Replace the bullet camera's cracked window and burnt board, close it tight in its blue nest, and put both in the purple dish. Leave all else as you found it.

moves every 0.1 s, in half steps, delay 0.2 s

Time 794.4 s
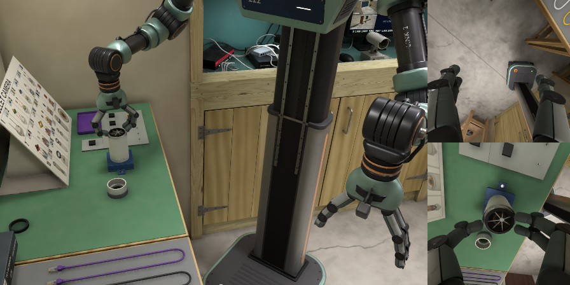C532 R430666529503600502585497553044t500469630i512530631m488530631e467599597 L569634388500600500418500558126t500575645i512426647m488426647e613601449

Rt500502499i500498499m500499499
Rt500504499m500498499
Rt500505499i500499499
hold
hold
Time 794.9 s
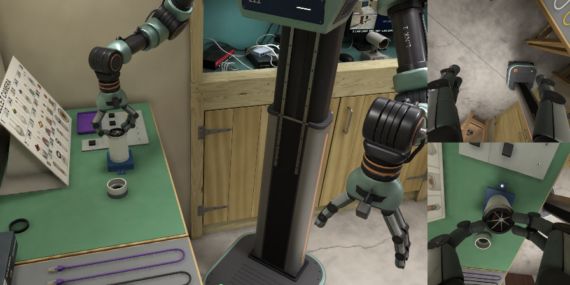C532 R430666529503600502585497553040t500471630i512528631m488528631e467599597 L569634388500600500418500558126t500575645i512426647m488426647e613601449

hold
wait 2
R502490502
R502480502
R502474502
R500474502500502500500
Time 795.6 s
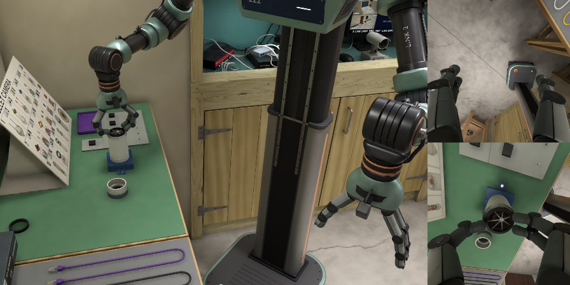C532 R430664529503600502585497553040t500471630i512528631m488529631e466598598 L569634388500600500418500558126t500575645i512426647m488426647e613601449

R497472506500508500500
R493472513500520500500
R485486527500546500500
R474504539500570500500
R469516549500584500500
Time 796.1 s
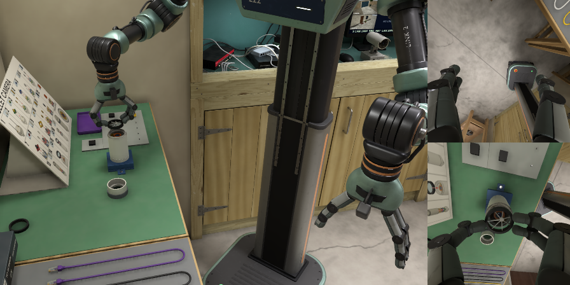C532 R428659531503600501592497539040t500471630i512528631m488529631e460591602 L569634387500600500418500558126t500575645i512426647m488426647e613601449

R466520551498590500500
R466522551498592500500
R466522551500592500500
R466520551500592500500
R469520549500590500500
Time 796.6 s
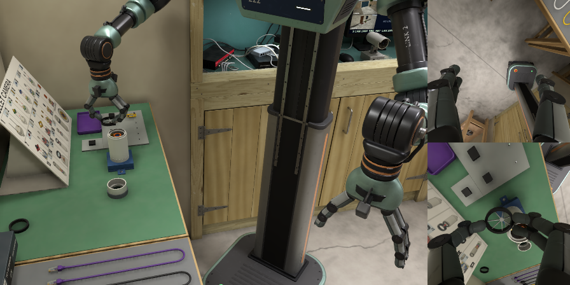C532 R419664544503600499592497462040t500471630i512528631m488529631e454578610 L569634388500600500418500558126t500575645i512426647m488426647e613601449

R466520551500592500500
R466522551500592500500
R466524551500592502500
R469526549500590502500
R471528549500590500500
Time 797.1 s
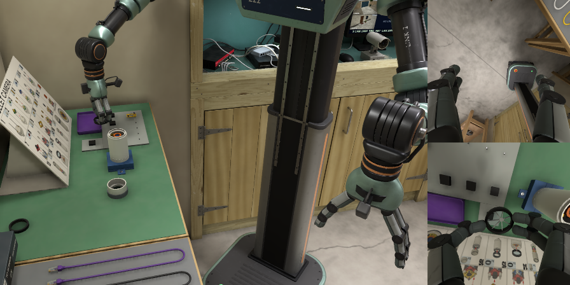C532 R410670557501600497536497407040t500471630i512528631m488529631e451571613 L569634388500600500418500558126t500575645i512426647m488426647e613601449

R471528549500590500500
R469528549500590500500
R469528547500588502500
R469530547500588502500
R469530549500588500500
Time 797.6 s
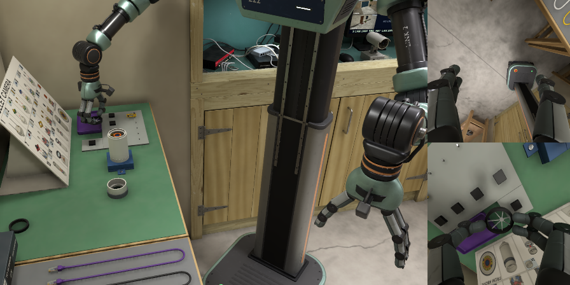C532 R401678569499600497457497410040t500471630i512528631m488529631e453574612 L569634388500600500418500558126t500575645i512426647m488426647e613601449

R469528549500588500500
R469526545500586500500
R476522538500572502500
R483516528502554502500
R492508517502530500500
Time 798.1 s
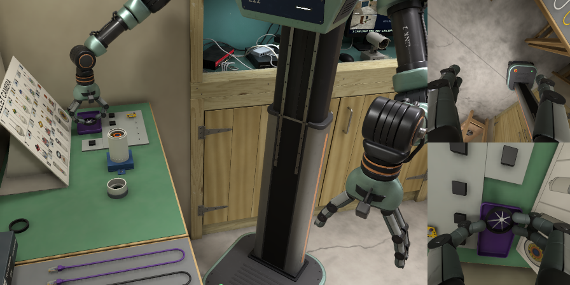C532 R393686581497600498407497463040t500471630i512528631m488529631e454581608 L569634388500600500418500558126t500575645i512426647m488426647e613601449

R497500506500510500500
hold
R502498500
hold
hold
hold
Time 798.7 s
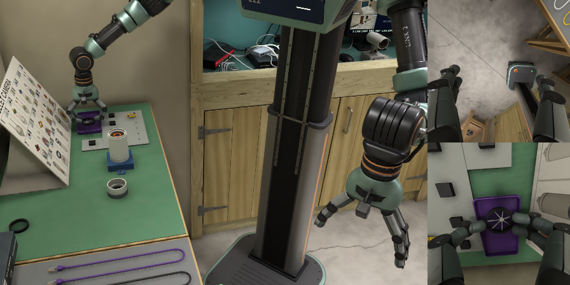C532 R392687583497600499403497475040t500471630i512528631m488529631e454583606 L569634388500600500418500558126t500575645i512426647m488426647e613601449

hold
hold
hold
R504496500
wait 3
R500510498
R503520494502500498500
R505524494
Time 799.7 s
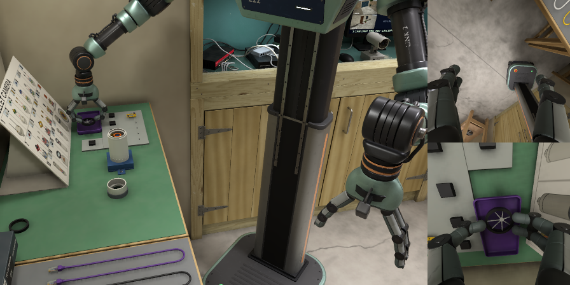C532 R392688582497600499403497475040t500471630i512528631m488529631e454583606 L569634388500600500418500558126t500575645i512426647m488426647e613601449

R502518498
R502510500
R502502502
hold
R502498502
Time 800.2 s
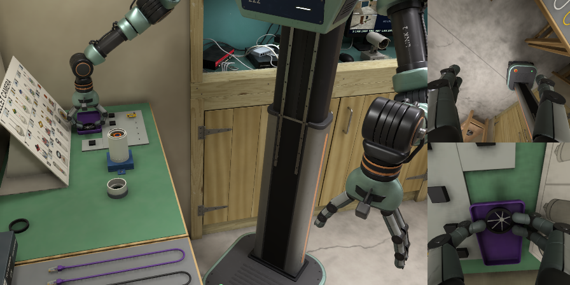C532 R392692582498600500403498475040t500471630i512528631m488529631e455587601 L569634388500600500418500558126t500575645i512426647m488426647e613601449

Ri500498500
Rt500501500i500499500m500499500
R502498500500498500500t500499500i500501500m500501500
Rt500497500i500502500m500502500
R502498500500502502500
Rt500498500
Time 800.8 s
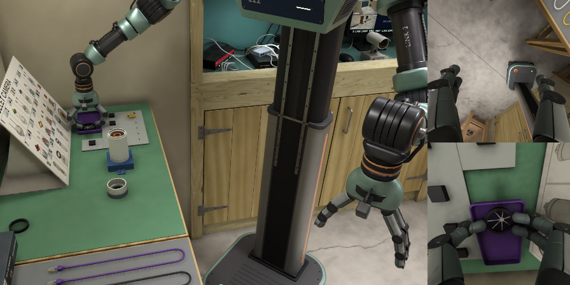C532 R392692582498600500403498474041t500471630i512529631m488529631e455587601 L569634388500600500418500558126t500575645i512426647m488426647e613601449

R502494502
R502478502
R502458500t500499500
R502446502
R502442502
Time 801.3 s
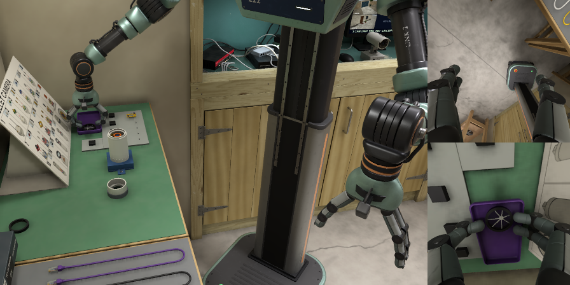C532 R392690582497600500403497476044t500469630i512530631m488530631e455584605 L569634388500600500418500558126t500575645i512426647m488426647e613601449

R502442500
R502444500
R502446500
R502452500
R504472500
